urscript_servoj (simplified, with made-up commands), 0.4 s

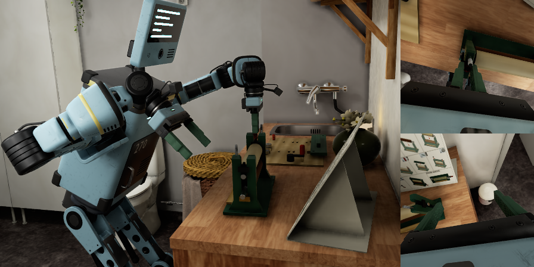R joints 143 91 -89 126 -102 79 41, 464 -442 1140, 70 -6 -71, -8 -100 0, 110. L joints 136 17 -94 83 -71 94 69, 522 53 1080, 1 0 -100, 6 -100 0, 15. Torso joints 415. Base. Camera 779 -1350 1381, -31 93 -21, 95 30 -6
right: servoj([2.5031, 1.5837, -1.5518, 2.2062, -1.7793, 1.3810, 0.7082])
right: rq_move(0)
left: servoj([2.3712, 0.2947, -1.6485, 1.4443, -1.2462, 1.6359, 1.2030])
left: rq_move(221)
set_torso([0.415])
set_base([0.000, 0.000, 0.0000])

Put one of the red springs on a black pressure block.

left: servoj([2.3595, 0.2979, -1.6540, 1.4543, -1.2559, 1.6236, 1.2069])
left: rq_move(225)
set_base([0.000, 0.000, -0.0001])
